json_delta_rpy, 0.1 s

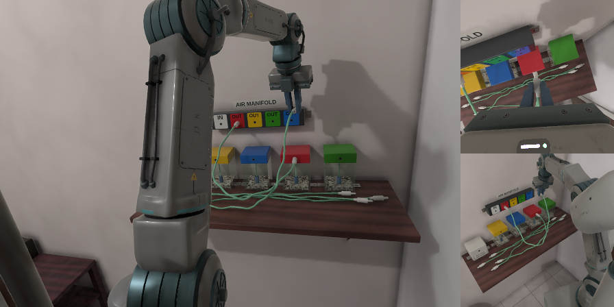R 630 72 298, 31 5 -95, 13 -99 -1, 13. Camera -108 -260 459, 73 59 -33, 59 -80 -12

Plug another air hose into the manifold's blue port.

{"arm": {"position": {"x": 5.8, "y": 7.5, "z": -10.6}, "rotation": {"roll": -0.1, "pitch": -0.4, "yaw": 3.4}, "grip": 0.00}}
